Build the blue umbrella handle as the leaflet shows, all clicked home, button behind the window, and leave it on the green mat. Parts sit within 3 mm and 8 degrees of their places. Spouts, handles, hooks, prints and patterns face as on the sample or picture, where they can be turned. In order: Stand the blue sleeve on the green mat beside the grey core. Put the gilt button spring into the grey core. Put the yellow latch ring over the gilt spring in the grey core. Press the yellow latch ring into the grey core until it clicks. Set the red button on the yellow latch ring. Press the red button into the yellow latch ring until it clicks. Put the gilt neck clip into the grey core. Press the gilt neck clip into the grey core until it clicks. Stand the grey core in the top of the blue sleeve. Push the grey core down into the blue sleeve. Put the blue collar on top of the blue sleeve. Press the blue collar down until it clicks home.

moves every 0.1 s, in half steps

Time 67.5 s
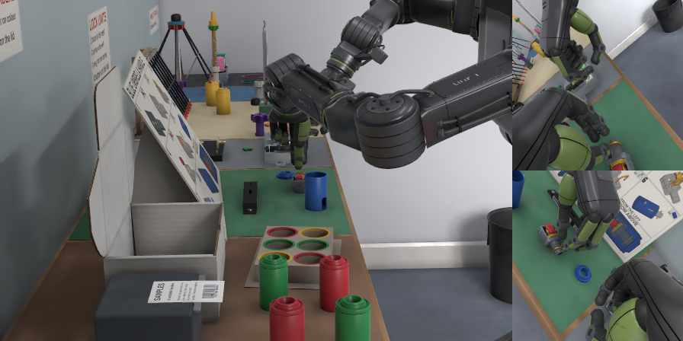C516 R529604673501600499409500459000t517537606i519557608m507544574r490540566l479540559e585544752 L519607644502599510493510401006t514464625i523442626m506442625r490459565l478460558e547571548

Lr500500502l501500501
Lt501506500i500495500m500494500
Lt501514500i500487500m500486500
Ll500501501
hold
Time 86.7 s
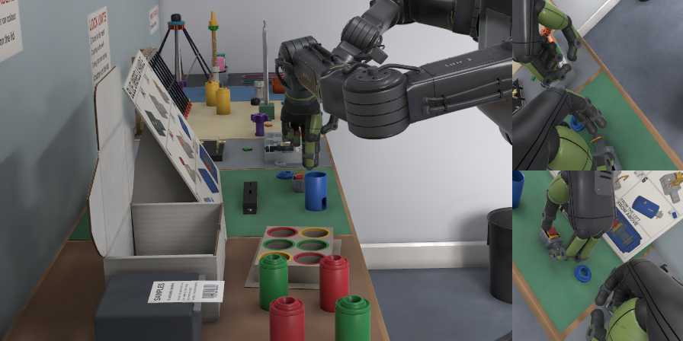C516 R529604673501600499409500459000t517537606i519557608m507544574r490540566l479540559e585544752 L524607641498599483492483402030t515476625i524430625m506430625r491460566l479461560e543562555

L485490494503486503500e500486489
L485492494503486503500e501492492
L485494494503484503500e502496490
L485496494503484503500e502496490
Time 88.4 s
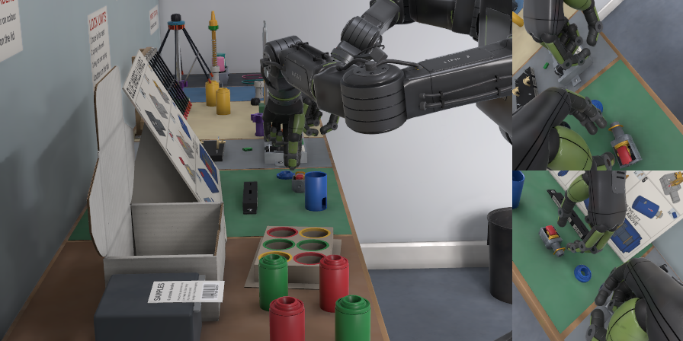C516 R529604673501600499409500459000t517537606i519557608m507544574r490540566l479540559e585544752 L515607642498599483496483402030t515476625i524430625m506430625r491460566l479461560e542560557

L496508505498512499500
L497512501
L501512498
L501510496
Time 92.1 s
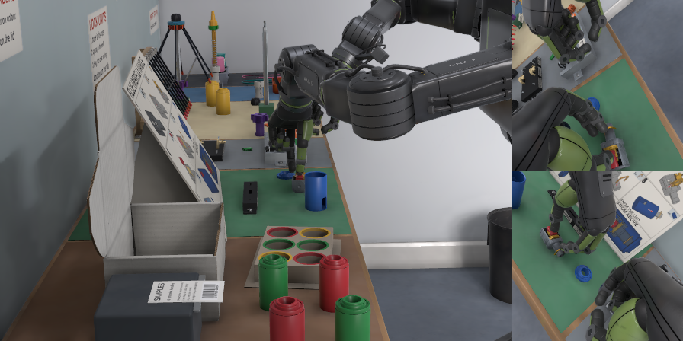C516 R530603673500600499409500458000t517537606i519557608m507544574r490540566l479540559e585544752 L519610641498599486511487402023t514473624i523437624m506433626r491460566l479461560e543562552

Li501493502
Li501492502
L501528492t501501501i501491502
L501514492
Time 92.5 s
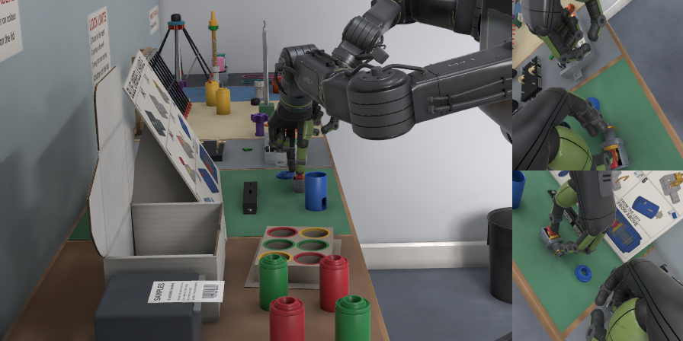C516 R530604673500600499409500459000t517537606i519557608m507544574r490540566l479540559e585544752 L519610641498599486511486402023t514473624i523436625m506433626r491460566l479461560e543562552

L501496492i501491501
L500476494t501502501i501492501
R501498498 L501460498i500499500
L503466499t500499500i500504500
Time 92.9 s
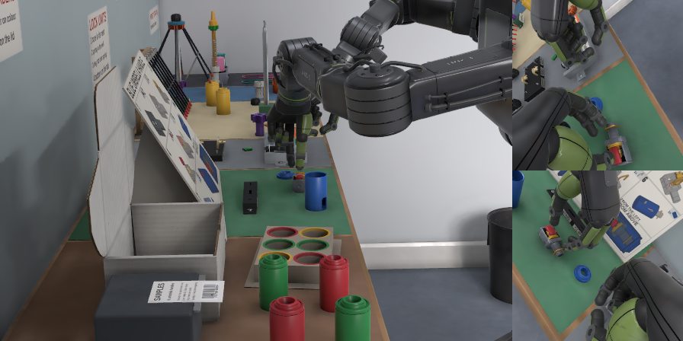C516 R529604673501600499409500459000t517537606i519557608m507544574r490540566l479540559e585544752 L518605640499599485511486402029t515475625i524428626m506433626r491460566l479461560e543560552

Li500505499
Li500504499
hold
hold
L503498499t499504501i499494502m500503497
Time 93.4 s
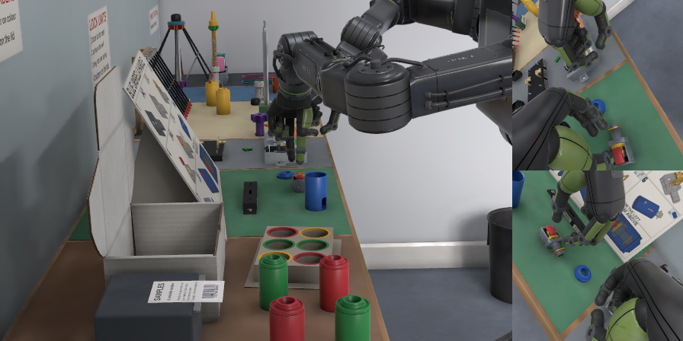C516 R529604673501600499409500459000t517537606i519557608m507544574r490540566l479540559e585544752 L518604640498599485511486402025t515474625i524433625m506433626r491460566l479461560e543559552

Lt499515502i497482503m499516486
Lt499528500i494470500m499523467
Lt500532497i495470497m500517462
Lt501524496i494479496m501506466
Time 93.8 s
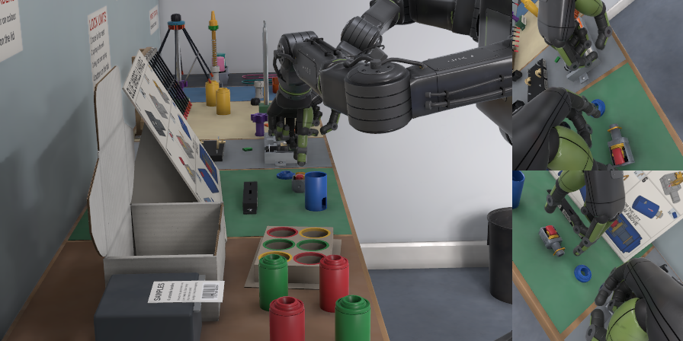C516 R529604673501600499409500459000t517537606i519557608m507544574r490540566l479540559e585544752 L518604640498599485511486402054t514499626i519404627m505456593r491460566l479461560e543559552

Lm501500483
Lm500500492
Lm500500497
hold
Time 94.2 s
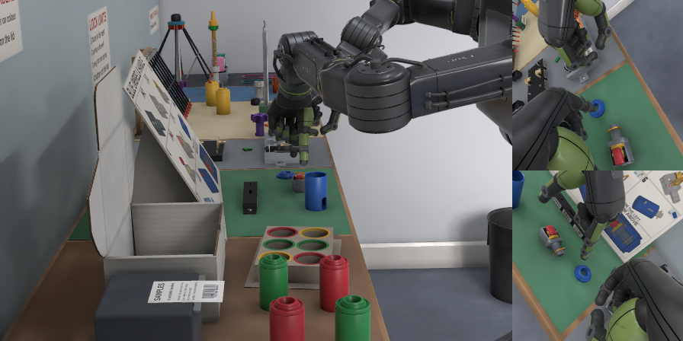C516 R529604673501600499409500459000t517537606i519557608m507544574r490540566l479540559e585544752 L518604640498599485511486402070t515512623i515396624m506456574r491460566l479461560e543559552

hold
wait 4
R503482514 L503498499500490506500t500487501i500507501
R505464532 L503500499498482510500t500482501i500512501
R507448550 L504500500497474514500t500484501i500512500
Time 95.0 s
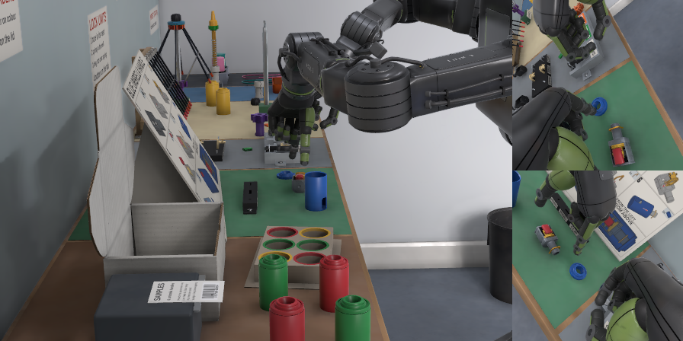C516 R529600677500600499409500459000t517537606i519557608m507544574r490540566l479540559e589543754 L518604640496599484518486403056t515501624i515403626m506456574r491460566l479461560e543558551

R507438560503500499500 L504500500495468518500t500486500i500507499
R505436564 L504500500495468518500t500486500i500509499
R505434564 L504500500495468518500t500494500i500512500
R506436562 L504502500495466518500t500496500i500512500
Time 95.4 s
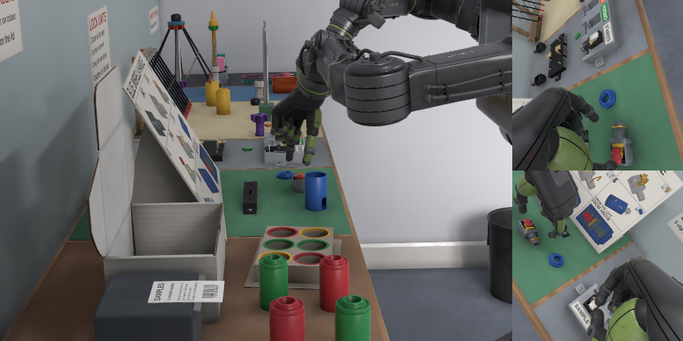C516 R530586691501600500409500459000t517537606i519557608m507544574r490540566l479540559e603543758 L519605640487597479543486411033t515485624i515417625m506456574r491460566l479461560e543557553

R507438560501498498500 L504502500495468518500t500498500i500505500e494490528
R505450549 L504502500495468518500i500503500
R504462534 L504500501495466518500t500502500i500501500
R502480516 L504502501492466516500t500495499i500508499m500500499r499500499l500500499
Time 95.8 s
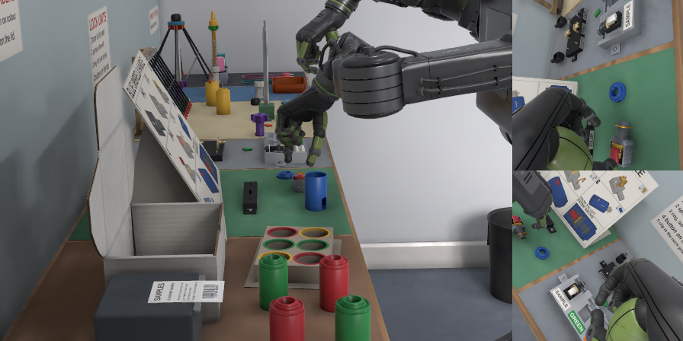C516 R531576702501600499409501458000t517537606i519557608m507544574r490540566l479540559e609543760 L519605640480594471566491425029t515484624i515423625m506456574r491460566l479461560e541556559

L504502501490468515500t499500500i500501500m500501500
L504502501488468515500t500491499i500508499m500500499r500500499
R503498499 L502502501485468511500t500500501i500497501m500500501r500500501
L502502501483466511500r500500501
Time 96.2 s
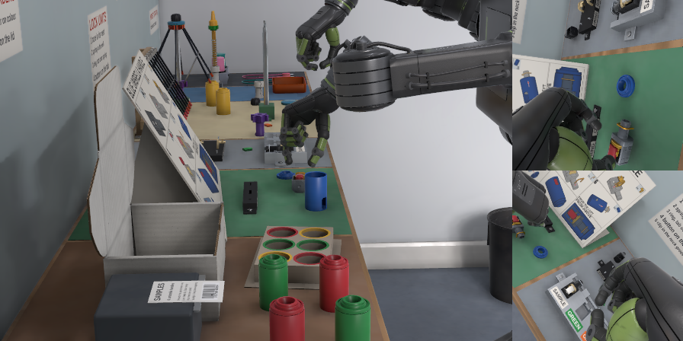C516 R531575703501600500409501458000t517537606i519557608m507544574r490540566l479540559e610543760 L519606640479588458583493445021t515479624i515429625m506457574r490460566l478461559e540555570

L502504501485466511500m500500501
L504504501486468510500
L502502501486468510500e509500561
L502504501485468511500
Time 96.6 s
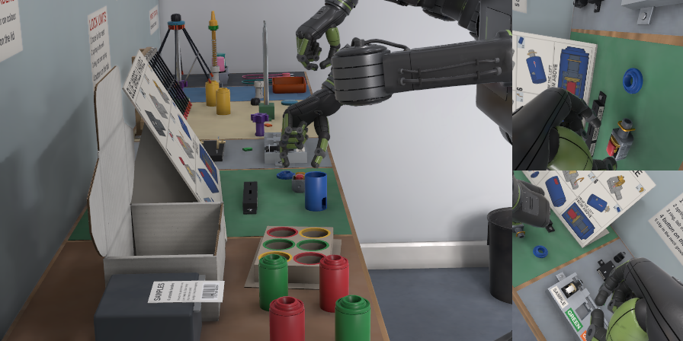C516 R531575703501600500409501458000t517537606i519557608m507544574r490540566l479540559e610543760 L519606640485581443595495469026t515482625i515424626m506457575r490460566l478461559e541556584

L502504501485468511500
L502502501488474508500e512494552
L502500501492482505500e508476540
L501498498494490504500
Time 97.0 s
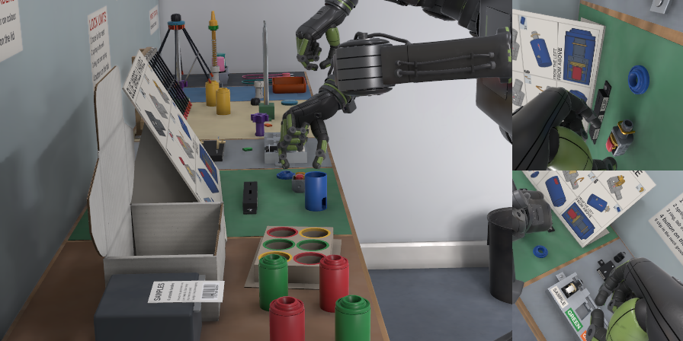C516 R531575703501600500409501458000t517537606i519557608m507544574r490540566l479540559e610543760 L519607641492574434599500489026t515482625i515424626m506457575r490460566l478461559e543554594

hold
hold
hold
L500510496
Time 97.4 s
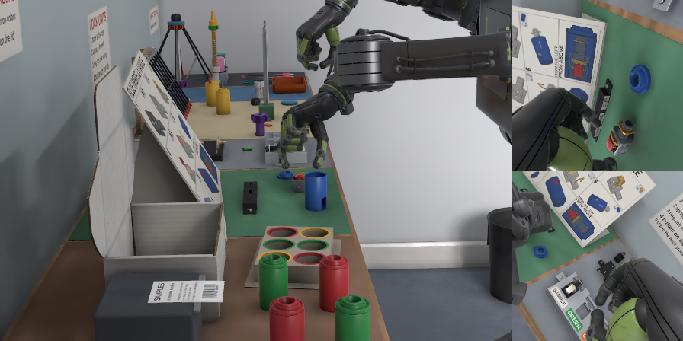C516 R531575703501600500409501458000t517537606i519557608m507544574r490540566l479540559e610543760 L519607640493574433599501490026t515482625i515424626m506457575r490460566l478461559e544554595

R501498498 L498520495502498501500
L500522496e503524499
L501520498e504528500
L501520498e504526500
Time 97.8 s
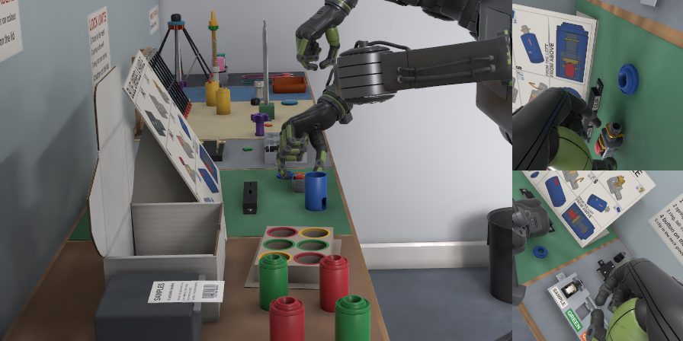C516 R531575703501600500409501458000t517537606i519557608m507544574r490540566l479540559e610543760 L519612640493574433600501491026t515482625i515424626m506457575r490460566l478461559e544559595

L501518498e504520501
Le503514503
L503500499
hold
hold
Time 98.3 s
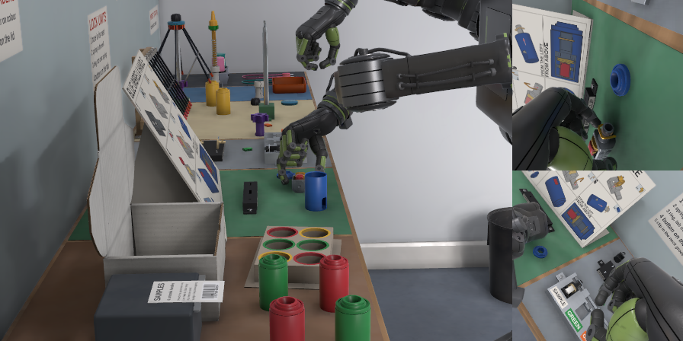C516 R531575703501600500409501458000t517537606i519557608m507544574r490540566l479540559e610543760 L519615640493574433600501491026t515482625i515424626m506457575r490460566l478461559e545562595

L501498498t500493500i500507500
hold
Lt500494500i500507500
Lt500494499i500507499
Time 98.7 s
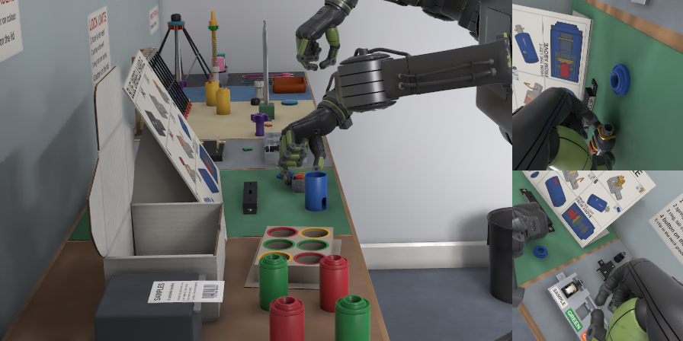C516 R531575703501600500409501458000t517537606i519557608m507544574r490540566l479540559e610543760 L519615640493574433600501491016t515475625i516431626m506457574r490460566l478461559e545562595

Lt500495500i500507500
Li500506500
Lt500495499i500506498m500500499r500500499
Lt501488496i502512495m500500497r500500497l501500498
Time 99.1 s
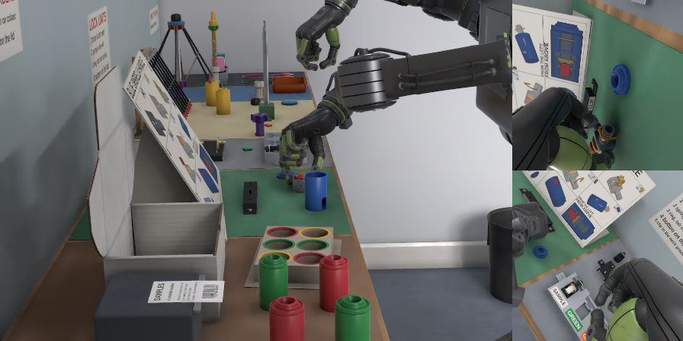C516 R531575703501600500409501458000t517537606i519557608m507544574r490540566l479540559e610543760 L519615640493574433600501491013t515474625i515435626m506456574r490460566l478461559e545562595

Lt502482494i503517494
Li502516495m500500497r500500497l501499497
Lm500500497r500500497
Li502517495m500500497r500500497l501500498
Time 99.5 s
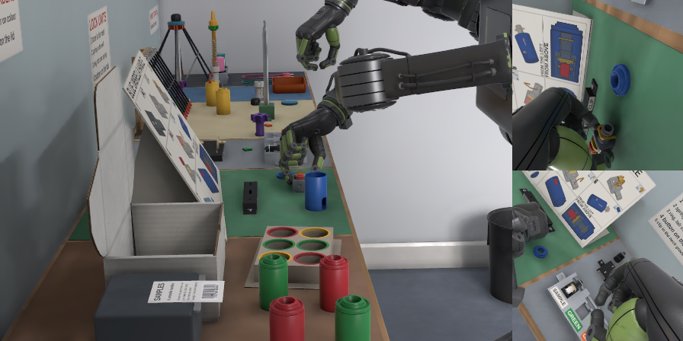C516 R531575703501600500409501458000t517537606i519557608m507544574r490540566l479540559e610543760 L519615640493574433600501491011t515472624i515435625m506456570r490460562l479460556e545562595

Lm500500497r500500497l500500498
L501494498
L503478499m500500497r500499497l500500498e497480501
L503456499e494452504
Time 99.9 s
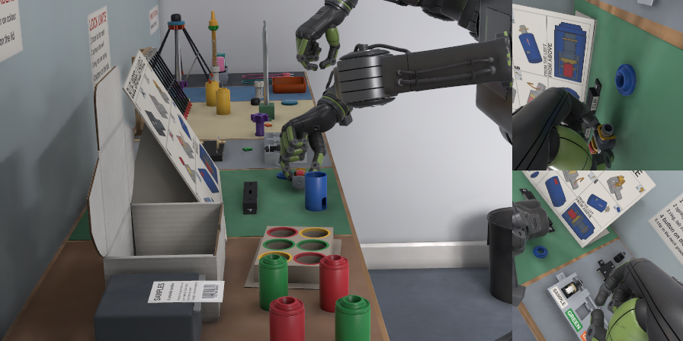C516 R531575703501600500409501458000t517537606i519557608m507544574r490540566l479540559e610543760 L519612640493574433600501491011t515472624i516435625m506456567r490460559l479460553e544560595

L503430499m500500497r500499498l500499498e493428502
Re502502501 L503410499e495416502
L501406496504498500500t501484496m500499498r500499498e499416497
L501416492508496501500e501426492
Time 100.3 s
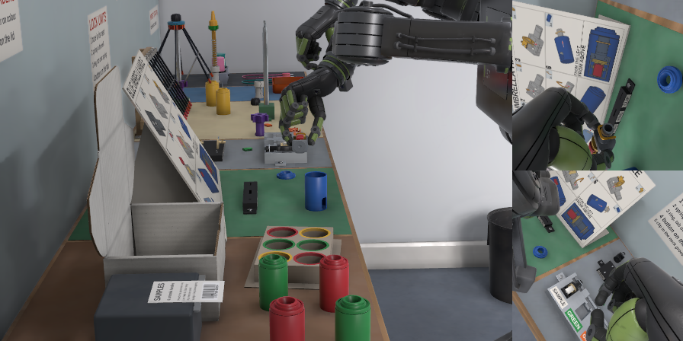C516 R531575703501600500409501458000t517537606i519557608m507544574r490540566l479540559e609543760 L519593640494575435600501492012t515473624i516435625m506456564r490459557l478459552e543543594

L503446482515490506500m500499498r500499499l500499499e498452478
L505474476524484509500e494478466
L504488472528480511500t501483495r499498499e491492456
L503494469528480511500e491500456
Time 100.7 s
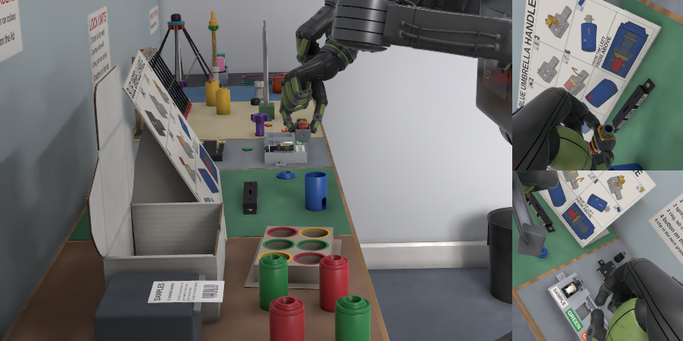C516 R531575703501600500409501458000t517537606i519557608m507544574r490540566l479540559e609543760 L520588635495586449599509505012t515473624i516435625m506455562r490457556l478458551e542536586

L504496467530480511500e492500454
L506496468530480511500e496482454
L507494471530480511500e502464460
R502498494 L507496471531480510500e506458457
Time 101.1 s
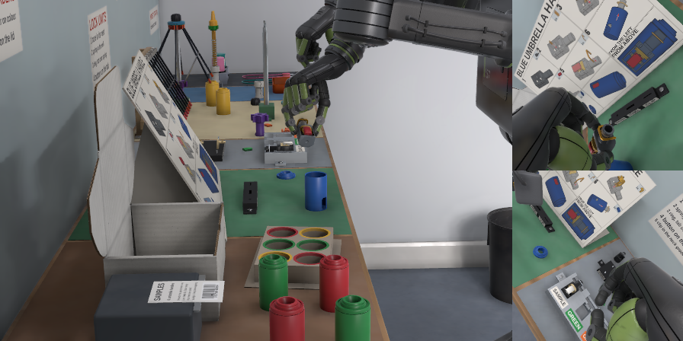C516 R531575703502600500409501458000t517537606i519557608m507544574r490540566l479540559e610543760 L520588629493595469596515522012t515473624i516435625m506455562r490457556l478458551e541532576

R494502470500494500500 L507496471531480510500e508460458
R487508439500486500500e456480492 L505496470530480511500e509464460
R480512413500480500500e435472486 L506498468530480511500e506480455
R476512399499476502500e419472478 L506498468531480510500e504500455
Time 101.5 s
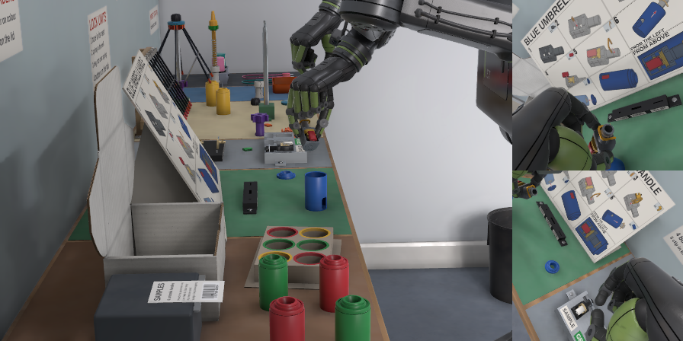C516 R528577688502600500415501447000t517537606i519557608m507544574r490540566l479540559e600539758 L522588623487599490590516540012t515473624i516435625m506455562r490457556l478458551e543525566

R475516392499476502500e411474468 L506498468531480510500e504502455
R474518394499476502500 L505498470530480511500e509488459
R476518395500476500500 L507498471528480511500e509490459
R478520400498480499500 L509498471528480511500e506504455
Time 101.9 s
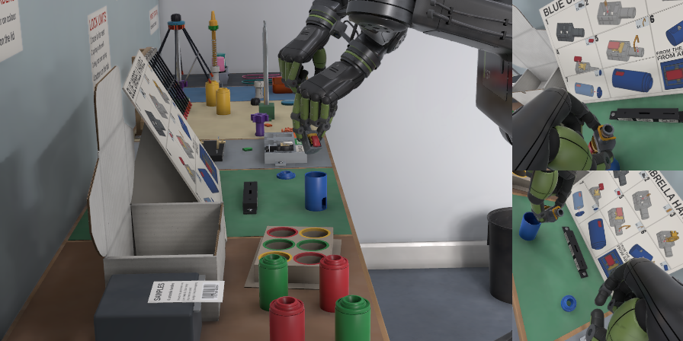C516 R522582665502600500426501433000t517537606i519557608m507544574r490540566l479540559e580534748 L522588618479597510582512556012t515473624i516435625m506455562r490457556l478458551e545524556

R482522418497488501500 L508498469530480511500
R487522439499494502500 L508500469530480511500
R495512468 L507500471530480511500
L509502471528482511500
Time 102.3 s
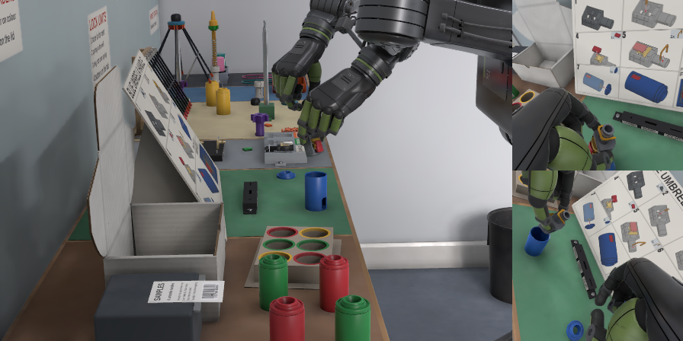C516 R520586654501600500429501430000t517537606i519557608m507544574r490540566l479540559e569534740 L523589612467590528571504570012t515473624i516435625m506455562r490457556l478458551e546528546

L506510479521488508500
R502496501 L504520489511492504500e498536482
L502516494e497524497
hold
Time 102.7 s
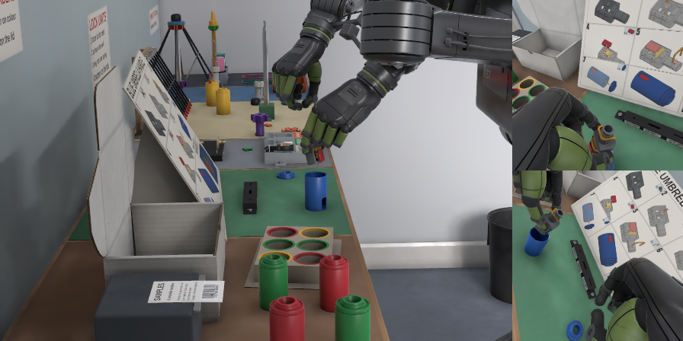C516 R519586654501600500429501430000t517537606i519557608m507544574r490540566l479540559e569534740 L524592610463587533568501574012t515473624i516435625m506455562r490457556l478458551e547534541

L502498501500500500500
hold
hold
L501504498
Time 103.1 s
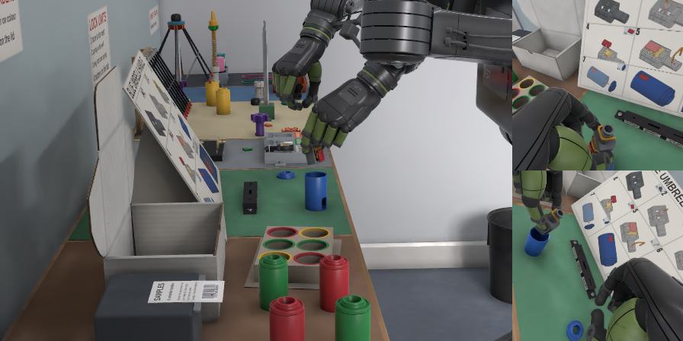C516 R520586654501600500429501430000t517537606i519557608m507544574r490540566l479540559e569534740 L524592610463587533568501574012t515473624i516435625m506455562r490457556l478458551e547534541

L501510498498500499500
L503510497
L503510499498500499500
L503512499498500499500
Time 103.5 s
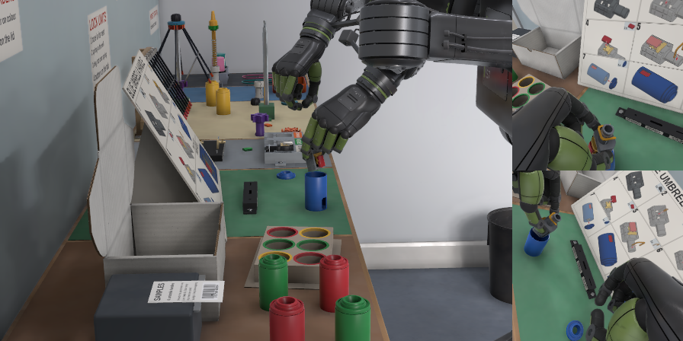C516 R520586654501600500429501430000t517537606i519557608m507544574r490540566l479540559e569534740 L524595610464588532568501574012t515473624i516435625m506455562r490457556l478458551e546535542

L500510500
L500508500
L499504502
L499502502503500503500
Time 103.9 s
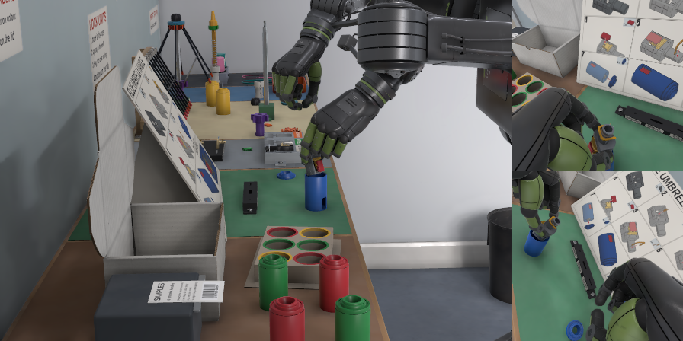C516 R520586654501600500429501430000t517537606i519557608m507544574r490540566l479540559e569534740 L523596610464588532568501574012t515473624i516435625m506455562r490457556l478458551e546537542

L502500501506500507500
L503500497509500510500
L504500495510500512500
L504502495514500514500
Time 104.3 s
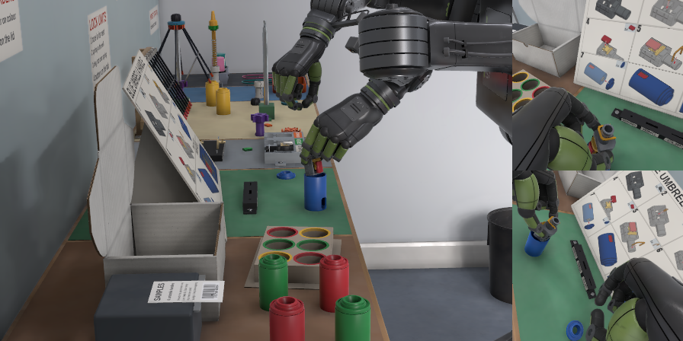C516 R520586654501600500429501430000t517537606i519557608m507544574r490540566l479540559e569534740 L523597610457582538568502574012t515473624i516435625m506455562r490457556l478458551e546539541

L505502493514500514500e506532483
L507502494514500514500e508548479
Re498504499 L505504493514498514500e509556478
L504506495512500513500e511552483
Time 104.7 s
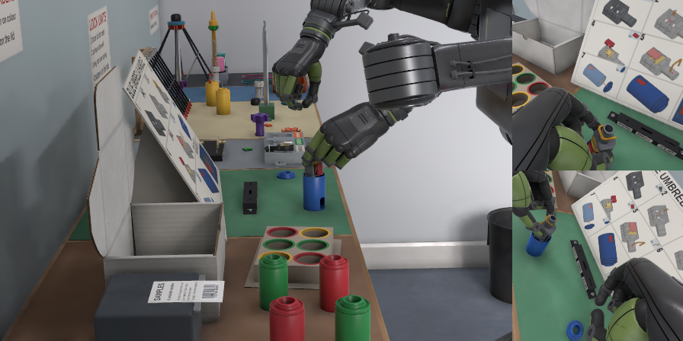C516 R520586654501600500429500430000t517537606i519557608m507544574r490540566l479540559e569534740 L524597610449573546567501574012t515473624i516435625m506455562r490457556l478458551e548548536

L503506497510500512500
L503508497508500507500e508530495
L503508499505500504500e507528492
L503510499e506524496
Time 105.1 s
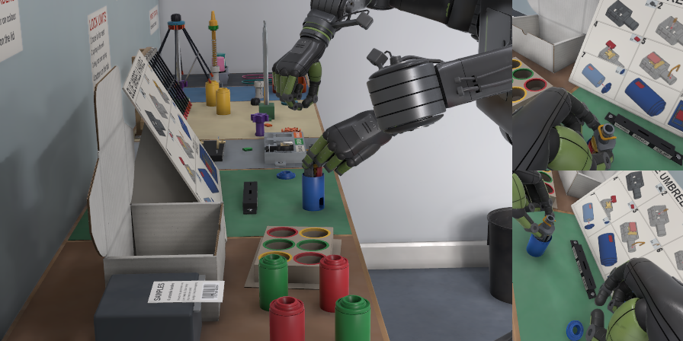C516 R520586654501600500429501430000t517537606i519557608m507544574r490540566l479540559e569534741 L524599610445567550567500574012t515473624i516435625m506455562r490457556l478458551e550555534

L502508501e503516499
Le502512501
L500502500
hold
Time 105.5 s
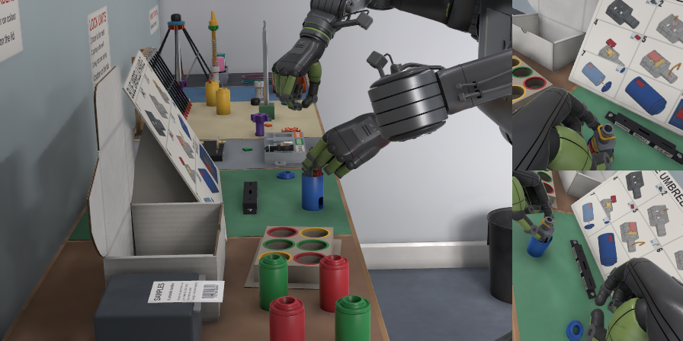C516 R520586654501600500429501430000t517537606i519557608m507544574r490540566l479540559e569534740 L524600610445567550567500574012t515473624i516435625m506455562r490457556l478458551e550558533

L503500499
Ri500499499 Lt502487497i502512497
Rt501502499i500497498m500500499r500500499l500500499 Lt500496499i500504499
Rt501499500i500499500m499500500r500500501l500499500 Lt500501500i500499500
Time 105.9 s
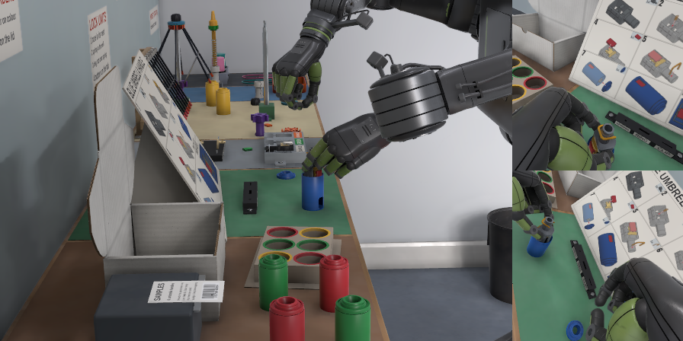C516 R520586654501600500429501430000t517538606i519556607m507543574r490540565l479540559e569534740 L524600610445567550567500574013t515473624i516434626m506455562r490457556l478458551e550558533

Rt500502499i500498499r500500499 Lt500503500i500497500
Rt500504498i500497498m500500497r500501498l500500498 Lt500505500i500495500
Rt501506498i501495498r500500497l501500497 Lt500509500i500491500m500501505r500502504l501502503
Rt500499501i500501501m500500501r500500501l500500501 Lt500507500m500502507l500501503
